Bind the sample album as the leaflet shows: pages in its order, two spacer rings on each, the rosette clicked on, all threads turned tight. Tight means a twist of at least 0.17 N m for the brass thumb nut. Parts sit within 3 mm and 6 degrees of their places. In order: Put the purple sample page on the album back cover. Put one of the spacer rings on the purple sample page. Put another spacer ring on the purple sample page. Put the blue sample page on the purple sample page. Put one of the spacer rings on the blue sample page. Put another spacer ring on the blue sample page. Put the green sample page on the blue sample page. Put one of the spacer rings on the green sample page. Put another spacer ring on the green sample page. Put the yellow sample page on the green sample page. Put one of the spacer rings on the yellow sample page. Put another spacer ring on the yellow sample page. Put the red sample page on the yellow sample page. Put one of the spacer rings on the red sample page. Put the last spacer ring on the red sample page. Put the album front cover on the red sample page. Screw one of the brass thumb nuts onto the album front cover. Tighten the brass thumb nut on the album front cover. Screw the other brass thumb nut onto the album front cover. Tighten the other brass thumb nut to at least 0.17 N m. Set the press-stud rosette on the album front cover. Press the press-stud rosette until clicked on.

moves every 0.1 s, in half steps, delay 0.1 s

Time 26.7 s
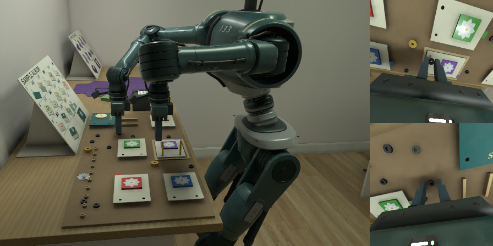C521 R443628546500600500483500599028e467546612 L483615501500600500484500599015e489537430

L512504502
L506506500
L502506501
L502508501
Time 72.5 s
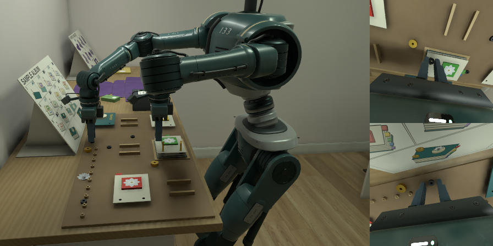C521 R422629526500600500484500599028e461550587 L484614501500600500484500599015e490543428

L514506503
L508506503
L504506501
L500508500
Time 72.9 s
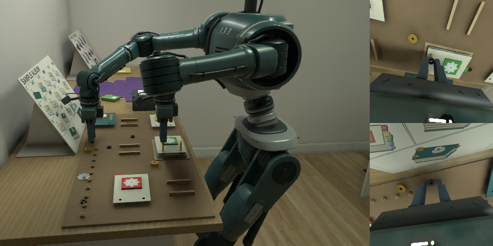C521 R422629526500600500484500599028e461550587 L487616502500600500484500599015e490544429

L500508500
hold
hold
hold
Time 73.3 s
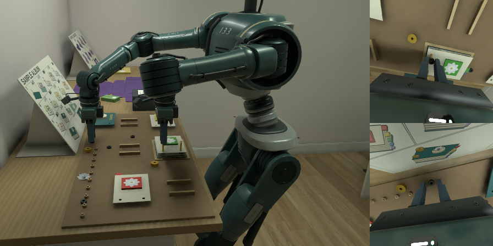C521 R422629526500600500484500599028e461550587 L487617502500600500484500599015e490545429

R500506500 L500522500
R500512500 L500540500
R500514500 L500540500
R500510500502500501483 L500528500500500500513
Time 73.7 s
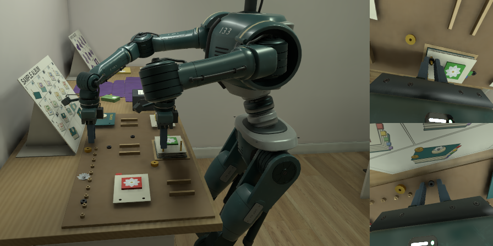C521 R422630526500600500484500599028e461551587 L487622502500600500484500599015e490547429

L500516500
R501500498500500500500
R500500500
hold
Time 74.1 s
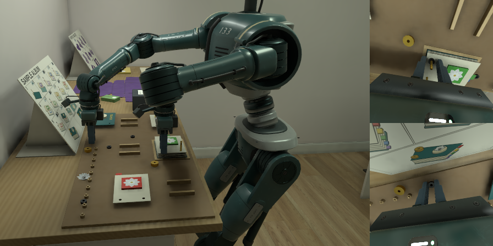C521 R422631526500600500484500599015e461552586 L487625502500600500484500599028e490550430

hold
R500500500500500500495
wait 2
L500476500e499482497
L499452497500502500500e498462493
L492442487500514500500e505460485
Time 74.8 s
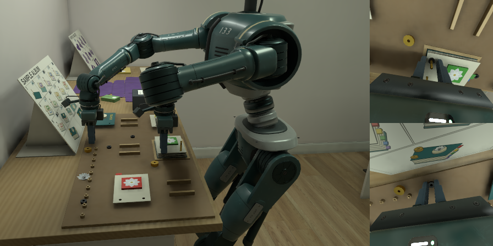C521 R422631526500600500484500599015e461552586 L487623502500600500484500599028e490548429

R501496498 L480450472500530500500e515462469
R505482498 L462466446500542500500
R515464495 L447486424500548500500
R541458487e496466516 L440500413500552500500
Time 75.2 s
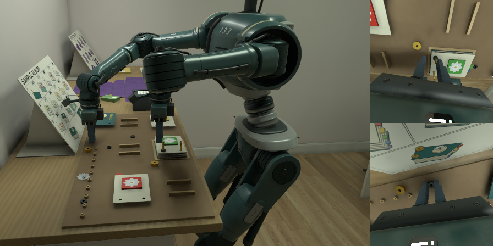C521 R423630525500600500484500599015e461551586 L483613495500600500503500600028e493540423

R569460478 L441508411500554500500
R590470475 L439510410499554502500
R597478471 L439510410499552502500
R600486470 L439512410499552502500e527496473
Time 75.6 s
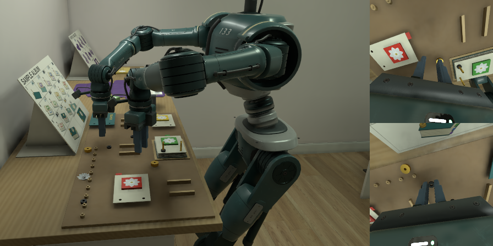C521 R438621521499600500484500599015e460544590 L469614474500600500544500590028e505539410

R600486470 L439512410499554502500e522494480
R599488472 L438510412497554501500
R599488472 L438512412497552501500
R600488470 L439512410499552502500
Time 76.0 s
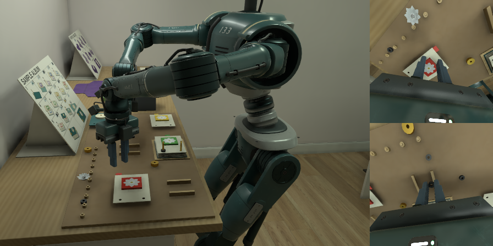C521 R457618516499600500484500599015e460542588 L457616457500600500571500570028e508538407

R600486470 L441516411499554502500
R600486470 L446528419500554500500
R600486470 L452538432498552499500
R597490471499500497500 L469542457497542501500
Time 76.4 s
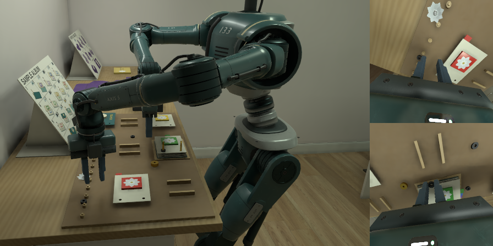C521 R478615510499600500484499599015e459541581 L445620439500600501592499539028e508542407

R588494474 L486538480499530502500
R566500481 L495522496499516502500
R543504488 L498508499
R521506495
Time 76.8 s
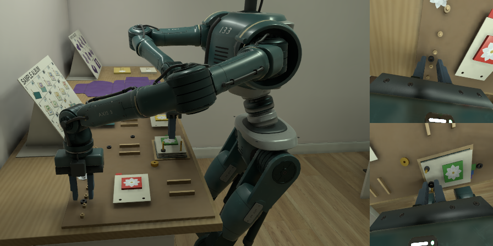C521 R497614505500600500484500599015e461543568 L440628433500600500599500516028e506546409

R507502498
hold
hold
hold
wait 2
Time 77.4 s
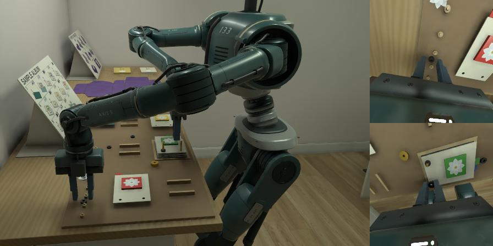C521 R499614504500600500484500599015e461543568 L440628433500600500599500516028e506546409

R510504501
R522506504
R522506504
R514506503
R508506503
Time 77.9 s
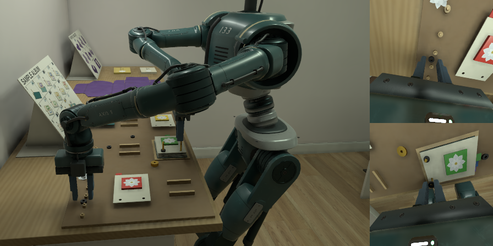C521 R502615505500600500484500599015e461544566 L440628433500600500599500517028e506546409

R504506501
R500508500
R498508499
hold
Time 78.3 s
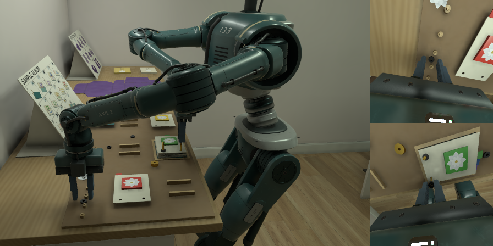C521 R503617505500600500484500599015e461545566 L440628433500600500599500517028e506546409

hold
R500500500
hold
R500504500
R500522500
R500540500
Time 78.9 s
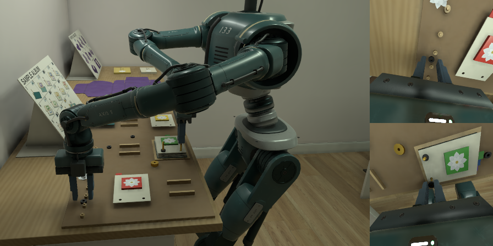C521 R503618505500600500484500599015e461546566 L440628433500600500599500517028e506546409

R500540500
R502528501500500500513
R500514500
hold
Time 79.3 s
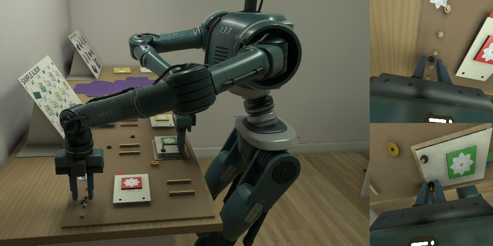C521 R503625505500600500484500599025e462550565 L440628433500600500599500517028e506546409

hold
hold
hold
R500476500
R499452502500500500540
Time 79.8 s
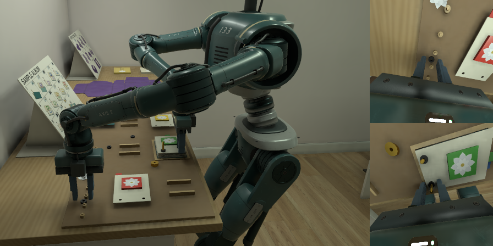C521 R503624505500600500484500599028e462549565 L440628433500600500599500517028e506546409

R497442514500500500540
R493448531500500500539
R483466560
R476484585
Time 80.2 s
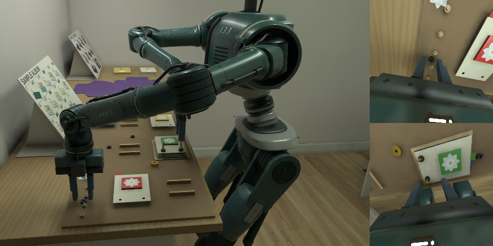C521 R502614510500600500484500599054e460544569 L440628433500600500599500517028e506546409

R472498601
R472506602
R472510602502500501500
R472510602e528484618
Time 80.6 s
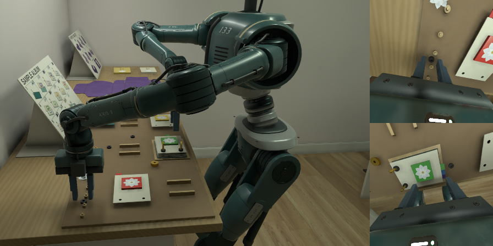C521 R496614531500600499484501599070e460540592 L440628433500600500599500517028e506546409

R472510602 Le497494501
R470508602
R472508602
R471510604
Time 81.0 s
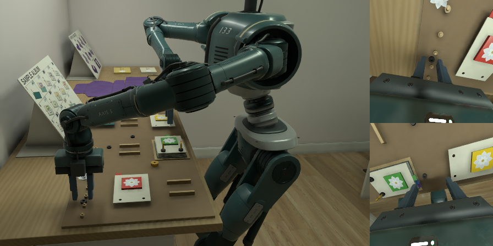C521 R489616555500600500484500599070e473537625 L440628433500600500599500516028e506545409

R471512604
R472514602502500501500
R474520597
R477528587
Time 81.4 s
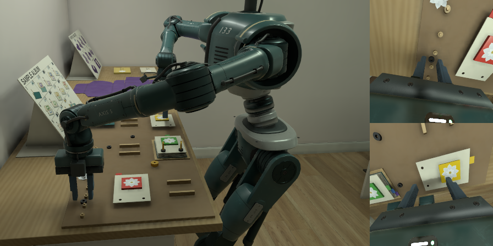C521 R484618573500600500484500599070e490538642 L440628433500600500599500517028e506545409

R485534560
R491532531
R497520509
hold
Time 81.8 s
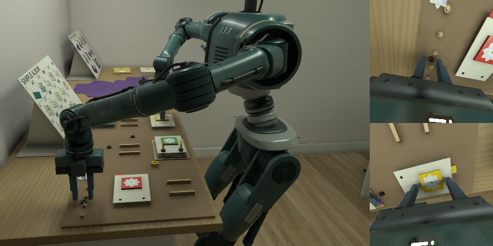C521 R481625584500600500484500599070e502540650 L440628433500600500599500517028e506545409

R500500500
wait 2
R500504500500498500500
R501510498
R501510498500498500500
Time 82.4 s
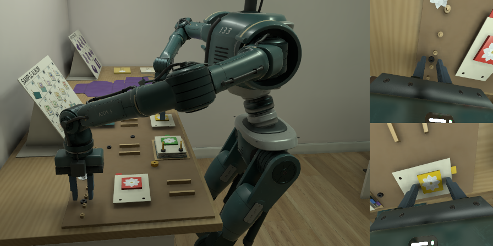C521 R481625584500600500483500599070e502540650 L440628433500600500599500517028e506545409

R498508499500500500481
hold
R500502500
hold
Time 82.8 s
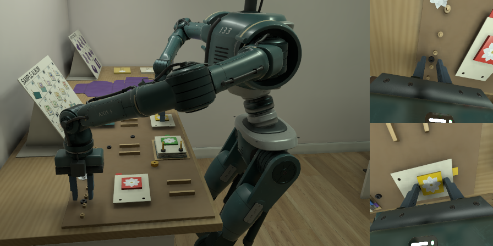C521 R481627584500600500483500599059e501541649 L440628433500600500599500517028e506545409

hold
hold
R500500500500500500496
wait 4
R502482494
R504464484
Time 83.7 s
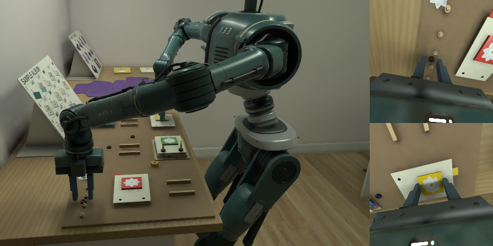C521 R481627584500600500483500599055e501541649 L440628433500600500599500517028e506545409

R507456456
R511460427
R516470408
R519480400
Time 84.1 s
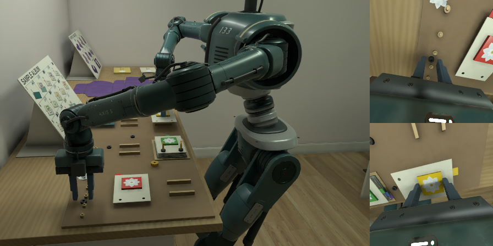C521 R483618570500600501483499599055e489538641 L440628433500600500599500517028e506545409

R520486397
R520486397
R520486397
R519486399498502499500e437500386
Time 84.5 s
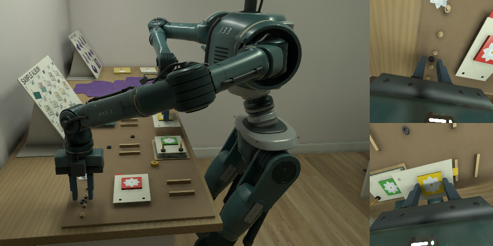C521 R487615552500600501483499599055e473539625 L440628433500600500599500517028e506545409

R518490402
R515492410
R512498432
R509506457
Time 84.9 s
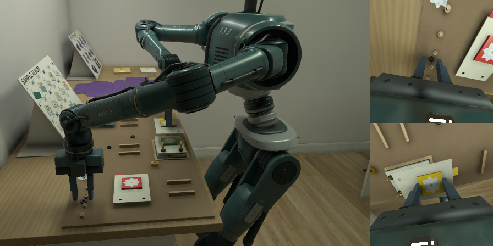C521 R491613531500600501484499599055e461540598 L440628433500600500599500517028e506545409

R505506480
R500502494
hold
hold
hold
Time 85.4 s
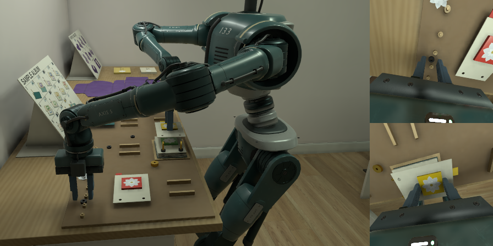C521 R491614528500600500484500599055e461541595 L440628433500600500599500517028e506545409

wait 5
R502502488
R504504478
R505506474500498500500
R504506476
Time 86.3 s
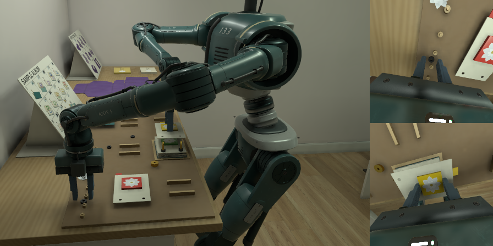C521 R492614526500600500484500599055e460542592 L440628433500600500599500517028e506545409

R504504482
R502504488
R500504494
R498506499
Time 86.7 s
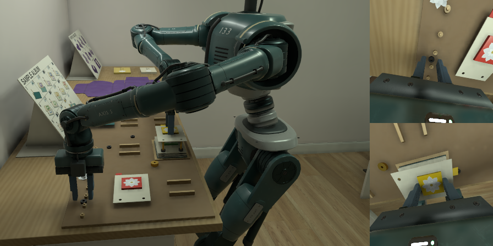C521 R493615522500600500483500599055e460543588 L440628433500600500599500517028e506545409

R499508502
R500510500
R500506500
hold
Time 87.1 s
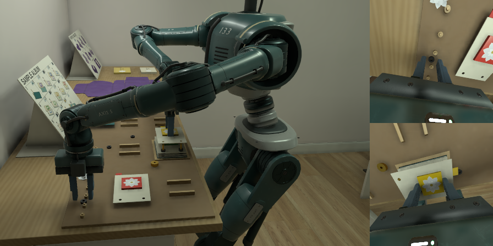C521 R492617522500600500483500599055e460544588 L440628433500600500599500517028e506545409

hold
R497508501
R497516503
R502514501
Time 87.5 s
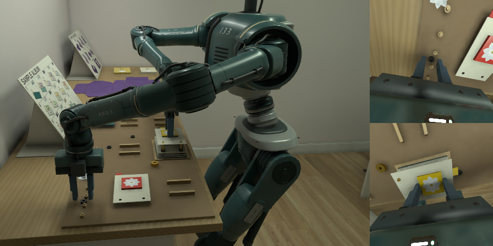C521 R492618522500600500483500598055e460545588 L440628433500600500599500517028e506545409

R505508498
R503504499
R497504501
hold
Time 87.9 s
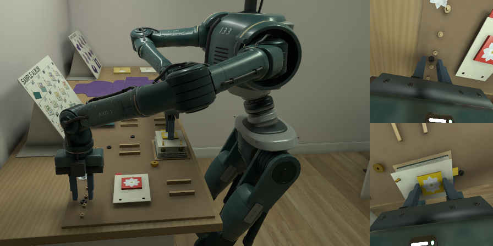C521 R493620522500600500483500599055e460546587 L440628433500600500599500517028e506545409

R500504500
hold
hold
hold
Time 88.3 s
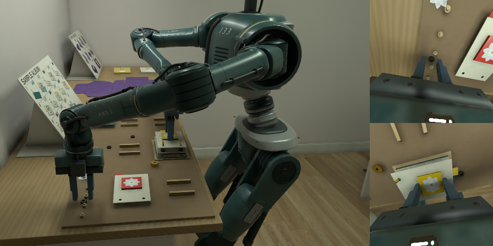C521 R492621522500600500483500599055e460546587 L440628433500600500599500517028e506545409

R500508500 L500508500
R500516500 L500514500
R500516500 L502516501
R500510500500498500513 L500510500500500500484
hold
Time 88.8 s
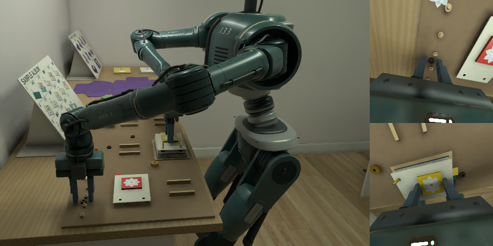C521 R492623522500600500483500599055e460548587 L441630433500600500599500517028e506546410

hold
L500500500
hold
hold
R497484501500500500460 L503482503500496500495
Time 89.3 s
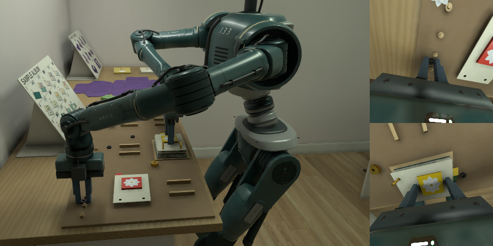C521 R493623522500600500482500598068e460548587 L441631433500600500599500517015e506547410

R490468505 L508464513500490500500
R466466518500502500500 L523454538500472500500
R442474530 L541460564500454500500e510472489
R424486539 L549470581501446498500e506476494
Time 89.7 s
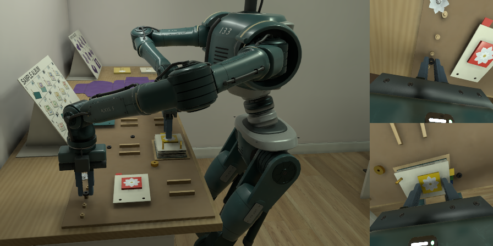C521 R488618524500600500483500599044e461543594 L444623438500600500595501531015e508542408

R417494542 L554480587501444498500e497484501
R414502546 L555484590503444499500
R415504546 L556488588503444499500
R419502543 L556486588501444498500
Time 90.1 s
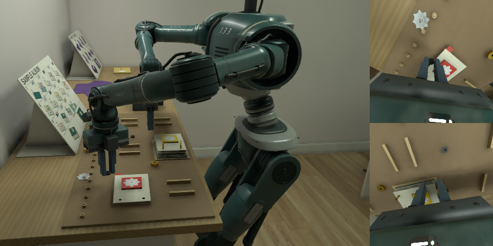C521 R470617533500600500483500599028e464541607 L455619457500600500575500566015e507540408

R427502538499502502500e511490527 L556486588501444498500
R443504528 L555486590501444498500
R464502519 L555488590501444498500
R484502509 L558488589501444498500e462498540
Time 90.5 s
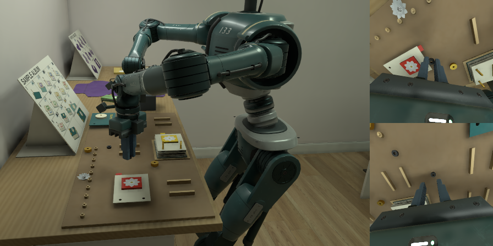C521 R457618540500600500484500599028e466539611 L465616473500600500548500588015e503539412

R495500502 L556486588502444501500
L553488585502444501500
L549494577501444498500
L537500558501454498500
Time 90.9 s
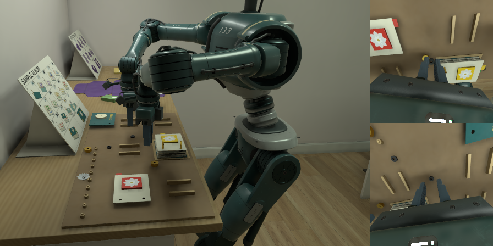C521 R455618541500600500484500599028e466539612 L477614492499600500509500600015e495540421

L523504538500468500500
L512504519500482500500
hold
hold
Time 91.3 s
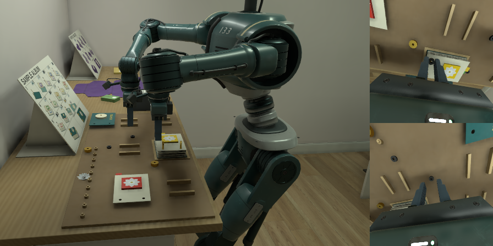C521 R455618541500600500484500599028e466539612 L483614501500600499484501599015e490542429

hold
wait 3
L510504501
L520508503
L522508504
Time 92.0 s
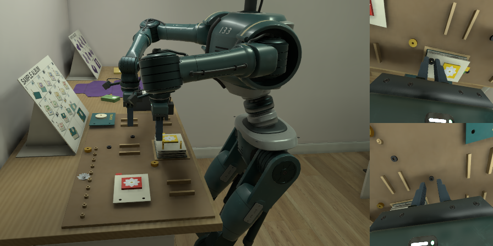C521 R455618541500600500484500599028e466539612 L484615501500600499484501599015e490542428

L514506503
L506506500
L502508501
L502508501
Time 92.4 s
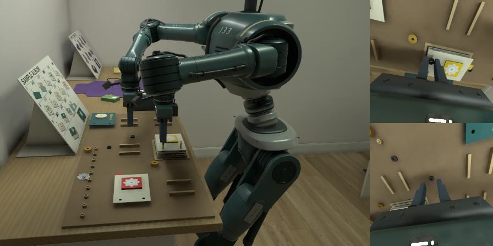C521 R455618541500600500484500599028e466539612 L487616501500600499484501599015e490544429

L502506501
L500504500
hold
hold
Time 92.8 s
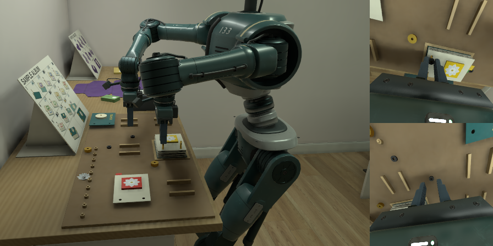C521 R455618541500600500484500599028e466539612 L487617502500600499484500599015e490545429

hold
L500516500
L500530500e499512504
L500532500e499512504
L500522500502500501513e501512503
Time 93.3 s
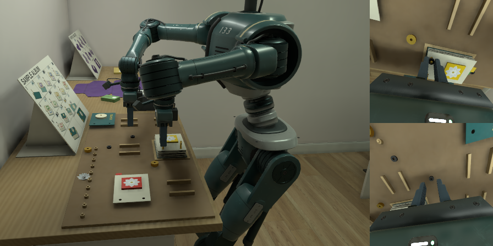C521 R455618541500600500484500599028e466540612 L487620502500600499484501599015e490546429

Le503508499
hold
hold
hold
